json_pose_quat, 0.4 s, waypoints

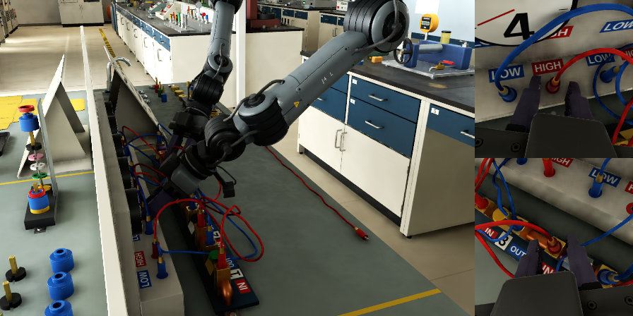R 368 -20 76, 54 46 -71, 65 -76 0, 32. L 459 198 75, 67 -23 -71, -33 -94 -1, 32. Base. Camera 535 960 493, -29 -87 -39, -95 32 0
{"right": {"position": [0.368, -0.020, 0.076], "rotation": [0.131, -0.867, -0.319, -0.361], "gripper": 0.032}, "left": {"position": [0.459, 0.198, 0.075], "rotation": [0.062, 0.910, -0.158, 0.379], "gripper": 0.032}, "base": [0.000, 0.000, 0.000]}

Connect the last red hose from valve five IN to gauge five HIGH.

{"right": {"position": [0.317, -0.050, 0.120], "rotation": [0.049, -0.875, -0.417, -0.240]}, "left": {"position": [0.358, 0.227, 0.151], "rotation": [-0.010, 0.924, -0.285, 0.255]}}
